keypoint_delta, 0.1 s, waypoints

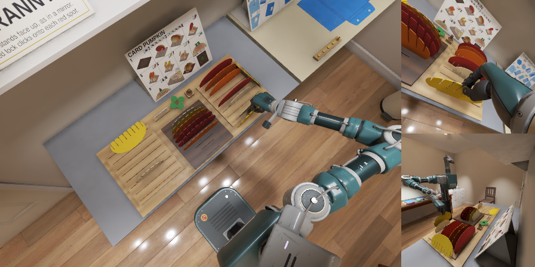R 266 931 394, -5 100 8, -63 -10 77, 0, tips 15 39 124, 24 50 126, 7 52 125, -10 43 56, -22 42 51. Base. Camera 1082, 1 96 28, 100 -1 0

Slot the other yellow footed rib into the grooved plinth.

R510494463488499511489496511t502515495i498492498m499494497r500499500l501500500 B500500500
